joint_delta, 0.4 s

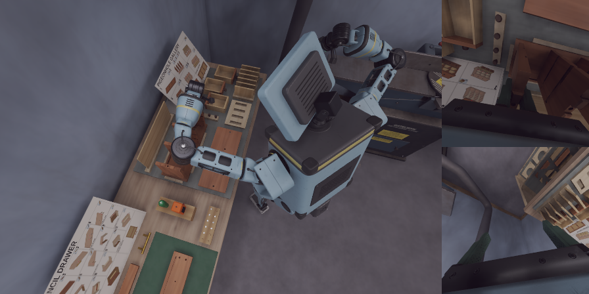R joints 127 74 -76 125 -88 96 -129, 427 -345 314, 42 1 -91, -1 100 1, 110. L joints 126 49 -104 94 88 -87 86, 552 320 187, 15 15 -98, -66 75 1, 16. Torso joints 460. Base. Camera -71 498 1182, 34 -18 -92, -53 -85 -3

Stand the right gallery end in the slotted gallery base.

L484502499500493513502484 B500500500
